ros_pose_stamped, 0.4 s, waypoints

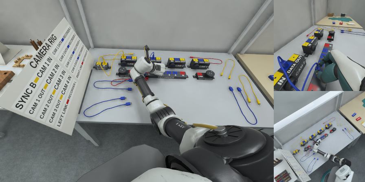R 560 -477 834, 50 -32 -80, -50 -87 3, 0, tips 17 37 124, 17 58 126, 7 45 63, -10 44 55, -22 42 50. Base. Head -29 50. Camera 88 -40 1403, 52 -31 -80, -48 -88 3
pose: {position: {x: 0.5601, y: -0.4769, z: 0.8336}, orientation: {x: 0.918, y: -0.241, z: 0.299, w: 0.096}}
gripper: {position: 0.0000}
thumb: {thumb_x: 0.0166, thumb_y: 0.0372, thumb_z: 0.1235}
index: {index_x: 0.0167, index_y: 0.0576, index_z: 0.1258}
middle: {middle_x: 0.0068, middle_y: 0.0449, middle_z: 0.0628}
ring: {ring_x: -0.0099, ring_y: 0.0436, ring_z: 0.0555}
little: {little_x: -0.0218, little_y: 0.0420, little_z: 0.0503}
base: {forward: 0.0000, left: 0.0000, turn_left: 0.000}
head: {pan: -0.499, tilt: 0.867}

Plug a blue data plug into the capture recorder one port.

pose: {position: {x: 0.5584, y: -0.4760, z: 0.8228}, orientation: {x: 0.919, y: -0.241, z: 0.297, w: 0.095}}
gripper: {position: 0.0003}
thumb: {thumb_x: 0.0185, thumb_y: 0.0640, thumb_z: 0.1116}
index: {index_x: 0.0216, index_y: 0.0287, index_z: 0.1118}
middle: {middle_x: 0.0062, middle_y: 0.0450, middle_z: 0.0630}
ring: {ring_x: -0.0098, ring_y: 0.0429, ring_z: 0.0559}
little: {little_x: -0.0216, little_y: 0.0418, little_z: 0.0509}
base: {forward: 0.0001, left: 0.0001, turn_left: 0.000}
